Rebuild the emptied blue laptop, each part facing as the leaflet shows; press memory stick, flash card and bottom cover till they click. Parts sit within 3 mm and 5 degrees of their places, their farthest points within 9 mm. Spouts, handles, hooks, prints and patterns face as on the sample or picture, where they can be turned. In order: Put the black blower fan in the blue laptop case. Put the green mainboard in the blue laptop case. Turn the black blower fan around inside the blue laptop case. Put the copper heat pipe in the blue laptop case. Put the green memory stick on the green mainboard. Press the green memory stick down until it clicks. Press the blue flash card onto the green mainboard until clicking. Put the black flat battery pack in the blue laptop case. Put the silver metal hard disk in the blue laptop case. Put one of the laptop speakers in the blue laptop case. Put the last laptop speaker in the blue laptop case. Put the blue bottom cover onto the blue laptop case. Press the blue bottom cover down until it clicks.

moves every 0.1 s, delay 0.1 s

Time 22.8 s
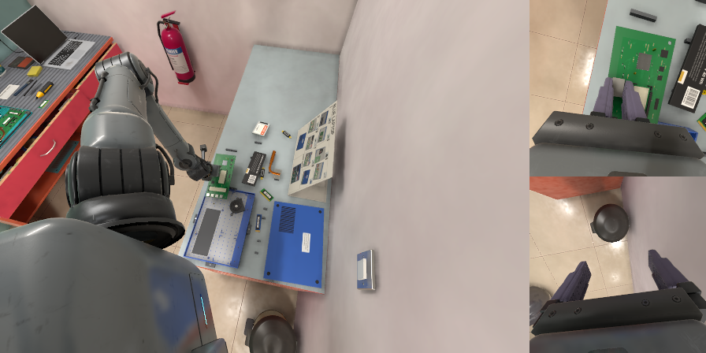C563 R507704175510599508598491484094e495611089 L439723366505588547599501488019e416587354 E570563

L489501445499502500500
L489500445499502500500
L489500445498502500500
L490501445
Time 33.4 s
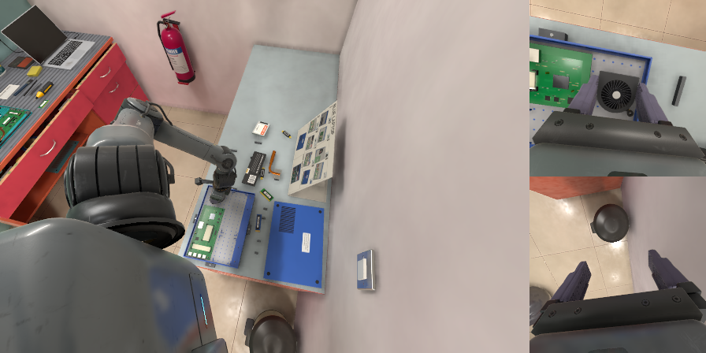C563 R507703174510599508598491484094e495610089 L441733340466594506519500598060e415611343 E570563

L500500500
hold
L500501500
L501504500
L501506500
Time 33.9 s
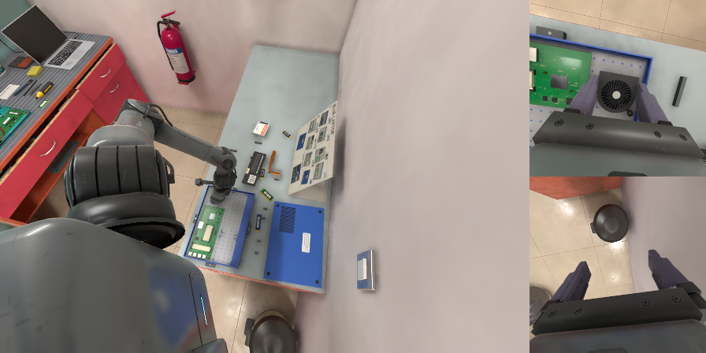C563 R507703175510599508598491484094e495611089 L441733341466594507519500598060e415612342 E570563

L501507500500500499500
L500506500500500499510
L500504500500500500507
hold
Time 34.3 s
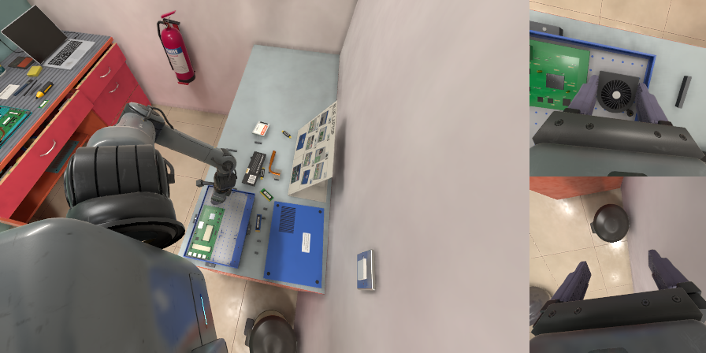C563 R507703175510599508598491484094e495610088 L442736340467594506519500598060e415613341 E570563

hold
hold
hold
hold
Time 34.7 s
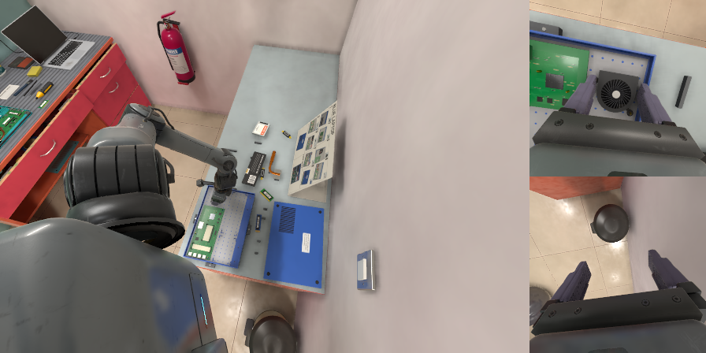C563 R507704175510599508598491484094e495611088 L442736341466594506519500598067e415614341 E570563

hold
L500492500500501499500
L502482501500502500460
L509474509501507500460
L517474514501513500460
